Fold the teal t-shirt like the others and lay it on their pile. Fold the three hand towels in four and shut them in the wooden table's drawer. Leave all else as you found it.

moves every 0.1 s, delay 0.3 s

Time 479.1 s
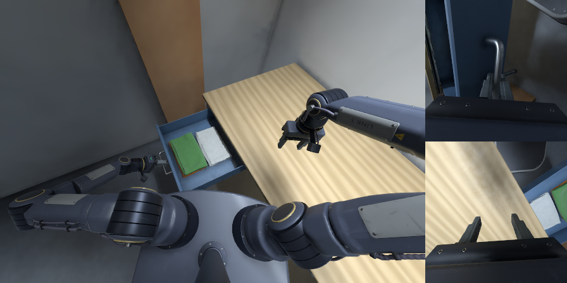C561 R572637319500600500401500510060e590538255 L434719338570565531441576473012e369630265 E506560

hold
hold
L499500500
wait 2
L501500501
L505500502
L511500505
L518500508
L522500510
L523500510
L522500510
L522500510
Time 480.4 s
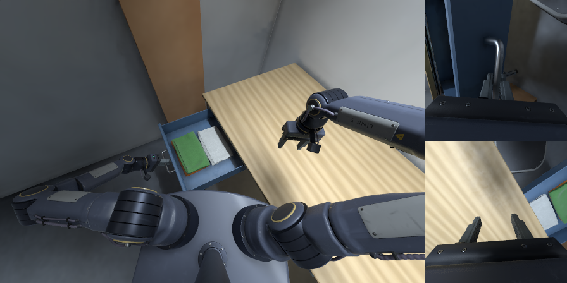C561 R572637319500600500401500510060e591538255 L438719339569565531441576473012e370630269 E506560

L522500510
L522500509
L521500509
L522500509
L522500509
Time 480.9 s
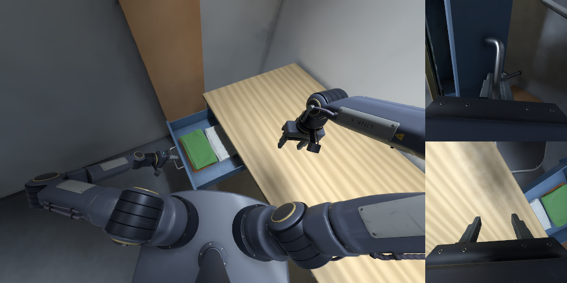C561 R572637319500600500401500510060e590538255 L449719345569565531441576472012e372630280 E506560

L522500509
L522500509
L522500509
L522500509
L522500508
